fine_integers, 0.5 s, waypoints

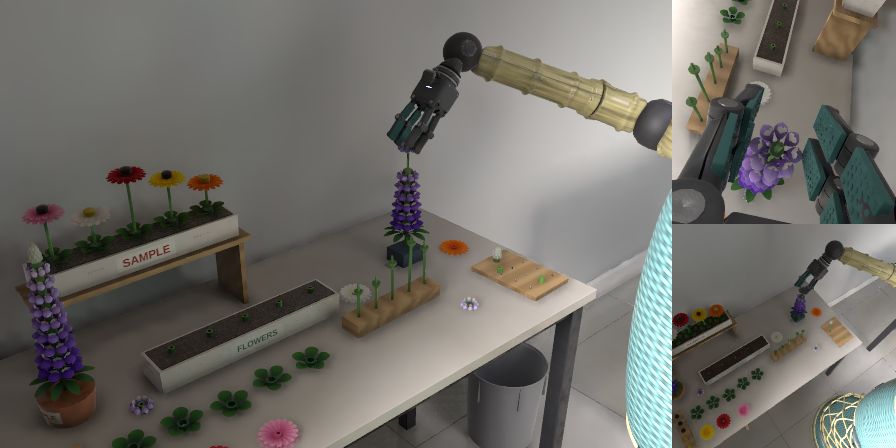R 793 96 307, -8 70 -71, 99 11 0, 44. Camera -431 1015 863, 77 -46 -45, -52 -85 -2
79281,9562,30703,-16460,-18415,-6831,4413

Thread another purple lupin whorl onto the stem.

79287,9520,27015,-16460,-18414,-6834,4372
